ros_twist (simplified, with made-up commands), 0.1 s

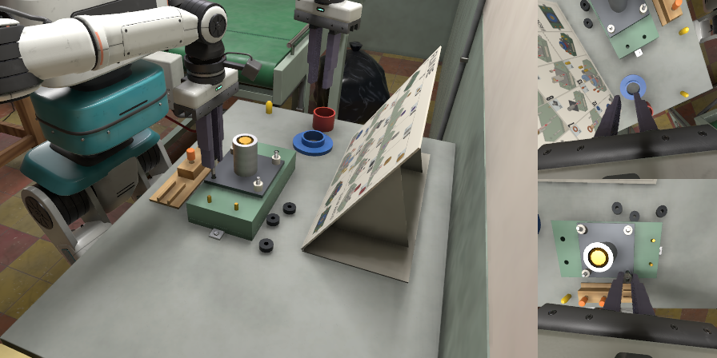R 388 -39 110, 0 0 -100, 6 -100 0, 17. L 470 239 189, 0 -1 -100, -99 15 0, 28. Base. Camera 836 -555 577, -42 68 -61, 84 54 2

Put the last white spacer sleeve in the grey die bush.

right_twist: {linear: {x: -0.004, y: 0.005, z: -0.029}, angular: {x: 0.00, y: 0.00, z: 0.00}}
right_gripper: {position: 0.000}
left_twist: {linear: {x: 0.000, y: 0.000, z: 0.000}, angular: {x: 0.00, y: 0.00, z: 0.00}}
left_gripper: {position: 0.028}
cmd_vel: {linear: {x: 0.000, y: 0.000}, angular: {z: 0.00}}
